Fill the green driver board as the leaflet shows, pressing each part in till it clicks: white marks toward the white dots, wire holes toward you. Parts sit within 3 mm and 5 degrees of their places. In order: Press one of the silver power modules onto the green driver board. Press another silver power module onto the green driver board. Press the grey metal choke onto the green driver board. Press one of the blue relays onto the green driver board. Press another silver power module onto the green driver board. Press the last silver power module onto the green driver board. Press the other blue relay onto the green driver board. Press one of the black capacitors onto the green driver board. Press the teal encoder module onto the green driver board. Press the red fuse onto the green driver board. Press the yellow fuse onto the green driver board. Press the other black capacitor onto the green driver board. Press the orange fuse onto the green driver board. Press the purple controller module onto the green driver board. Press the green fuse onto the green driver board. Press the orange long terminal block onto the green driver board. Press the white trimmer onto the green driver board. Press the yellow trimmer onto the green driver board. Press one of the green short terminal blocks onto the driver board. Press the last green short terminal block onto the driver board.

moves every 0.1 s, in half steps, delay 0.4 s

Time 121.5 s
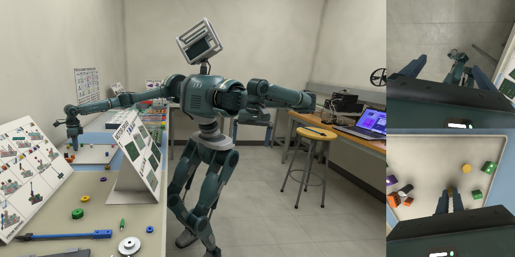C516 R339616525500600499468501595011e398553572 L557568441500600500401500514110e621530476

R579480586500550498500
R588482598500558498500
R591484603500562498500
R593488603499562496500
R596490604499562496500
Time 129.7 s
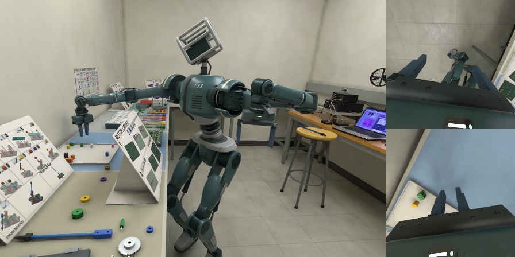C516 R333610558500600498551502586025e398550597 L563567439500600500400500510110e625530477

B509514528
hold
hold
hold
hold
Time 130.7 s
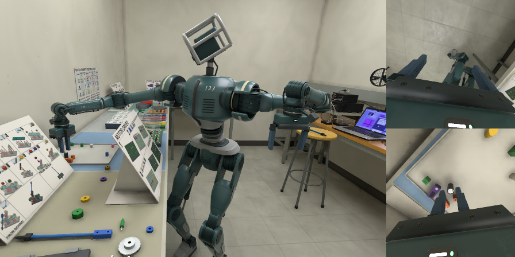C516 R339609501500600498532502595025e394550552 L589568432500600500401500489110e641530483

R500528498
R500528498
R502520498
R500512500
hold
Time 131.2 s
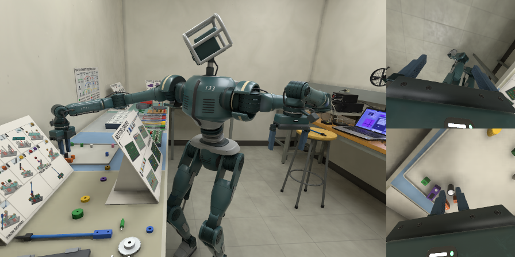C516 R339612500500600498532502595025e394551552 L589568432500600500401500489110e641530483

hold
hold
R500500500500500502484
hold
hold
hold
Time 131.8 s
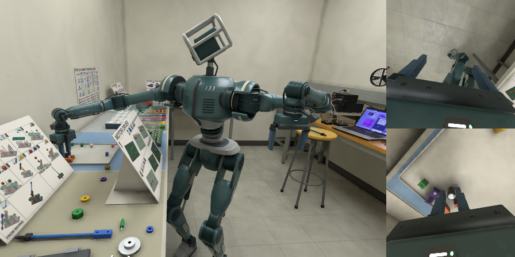C516 R339616500500600498532502595025e395553551 L589568432500600500401500489110e641530483

R500500500
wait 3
R500470500
R500444500
R500454500
hold
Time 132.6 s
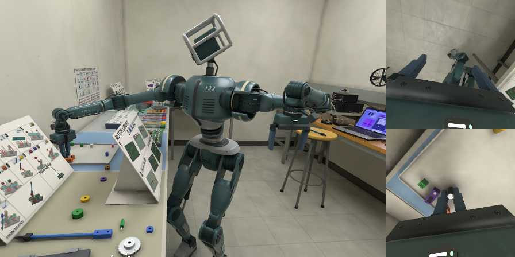C516 R339616500499600498532502595016e395553551 L589568432500600500401500489110e641530483

R500500500
hold
B499499499
B492495490
B481487475
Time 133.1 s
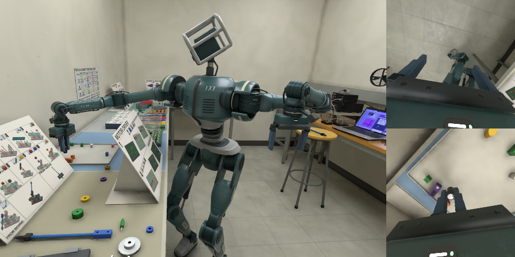C516 R339608500499600498532502595016e394550553 L589568432500600500401500489110e641530483

B470480460
B463476452
B464477453
B472482463
B485490479
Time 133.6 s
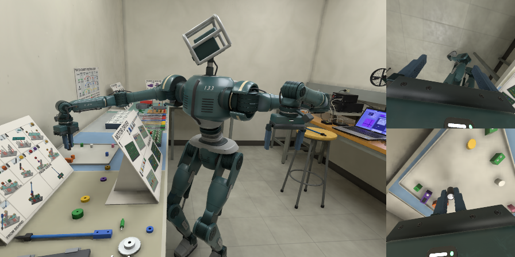C516 R338608515499600499536501593016e395550561 L584568435500600501400500493110e640530483

hold
hold
hold
hold
R500500502
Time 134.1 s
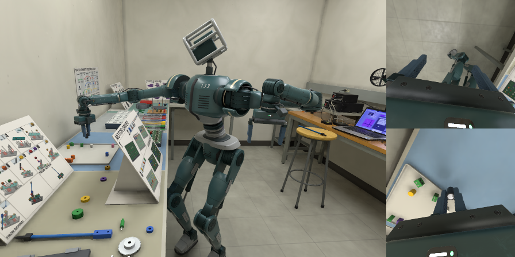C516 R339608557499600498548503588016e403550598 L573567446500600500400500506110e633530486

hold
hold
R502496502500502500500
R511482506500510500500
R525466514502522498500
R545464525500540498500
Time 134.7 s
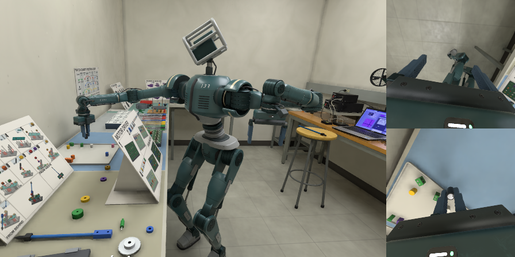C516 R339608555499600498548502588016e402550598 L573568445500600500400500506110e633530485

R565470536500558498500
R579478548500574500500
R590482552500584500500
R594484554500586498500
R594488556500588498500
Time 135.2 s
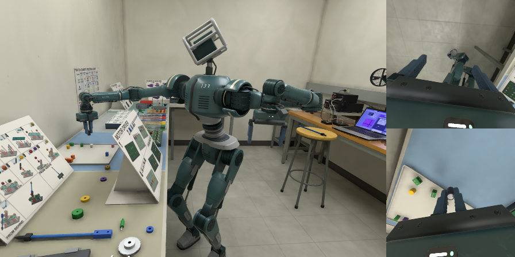C516 R345603558499600499562501579016e404548605 L573568445500600500400500506110e633530485

R594492554498588498500
R596494555498588498500
R594498556500588498500
R594502556500588498500e568432548
R596506553500588498500e571438541
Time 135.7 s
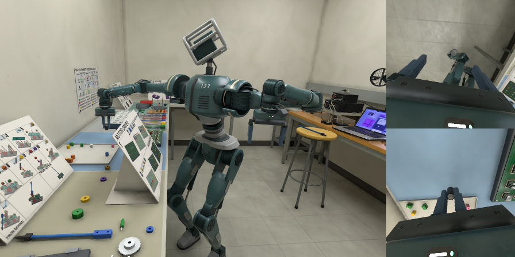C516 R368598571498600500599502516016e416536630 L573568445500600500400500506110e633530485

R594506554498586498500e574438533
R594510556500588498500e575438526
R591514552500586500500e574446520
R582520545500576500500
R567522540500562500500
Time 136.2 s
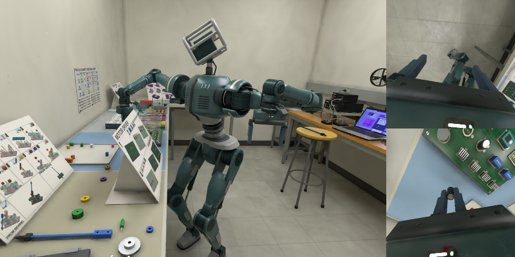C516 R393598585499600499580501440016e434517644 L573568445500600500400500506110e633530485

R547528527500542498500
R527530514500524498500
R511522506502512500500
R505510503
R500504502500502500500
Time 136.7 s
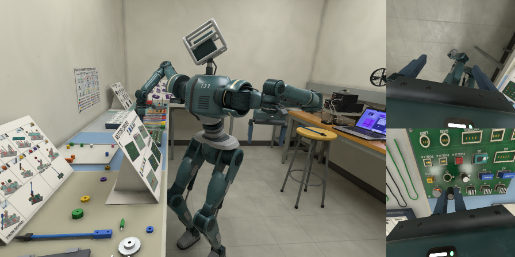C516 R416602598498600499521500402016e452503648 L573568445500600500400500506110e633530485

hold
R500500500
hold
hold
hold
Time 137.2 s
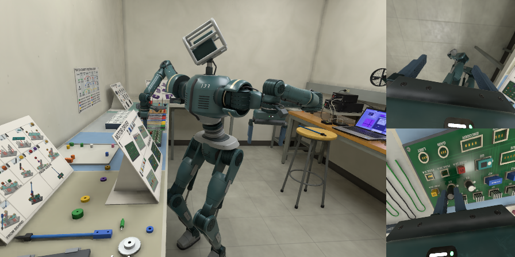C516 R420607600499600500509500400016e451503648 L573568445500600500400500506110e633530485

R498502498500498500500
R499506494
R499510496
R500512498
R500514500
R500514500
R500512500
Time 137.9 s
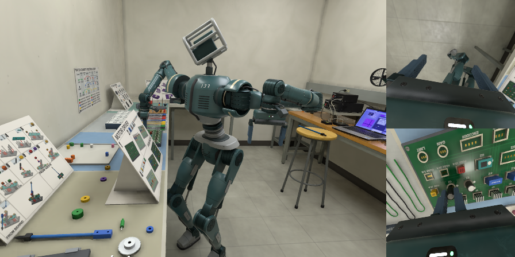C516 R420607600499600499509500400016e451504648 L573568445500600500400500506110e633530485

R500510500
R500508500
R500508500
R500508500
hold
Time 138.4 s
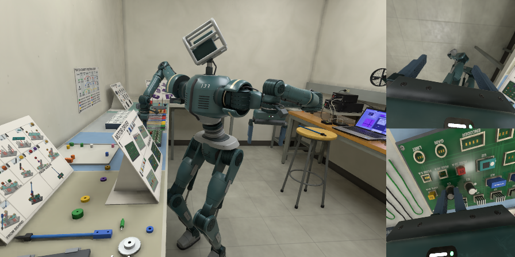C516 R420611599499600499509499400016e448505648 L573568445500600500400500506110e633530485

hold
R500504500
R500502500
R500500500
R500498500
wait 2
R500502500
R500506500
hold
R500504500500500500514
R500502500500500500509
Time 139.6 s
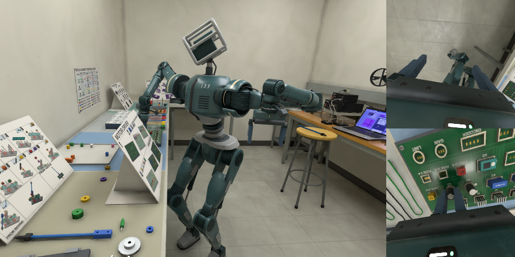C516 R420611599499600499509499400016e448505648 L573568445500600500400500506110e633530485

hold
hold
hold
hold
R500492500
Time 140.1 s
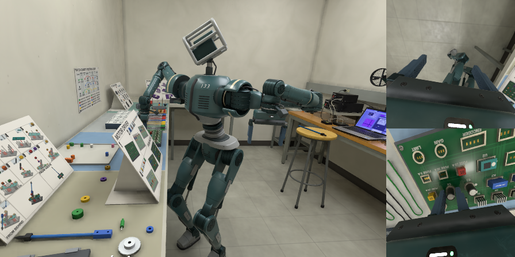C516 R420611599499600499509499400025e447506648 L573568445500600500400500506110e633530485

R500480500
R500470500
R498468498500498500494
R486474490500494498500
R472484480500490498500e486516502
R446492464500480500500e457536497
R423496448500470500500e434550490
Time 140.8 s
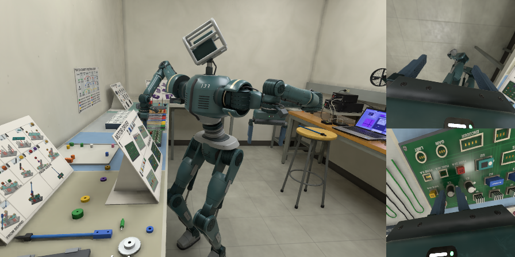C516 R420609599499600499509500400025e450503648 L573568445500600500400500506110e633530485

R404498434500462500500
R395502428500458500500
R391506425500456500500
R388508423498456500500
R388510423498456502500
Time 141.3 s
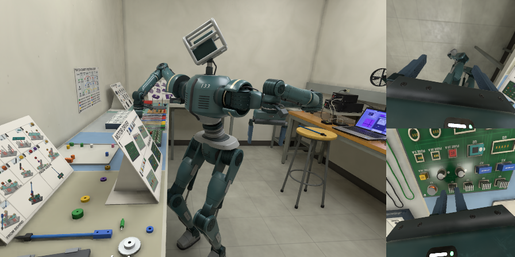C516 R409603592500600499524500403019e443509647 L573568445500600500400500506110e633530485

R389512425500456502500
R389514425500456502500
R389516425500458502500e443570398
R402516435500462502500
R418514446501468504500
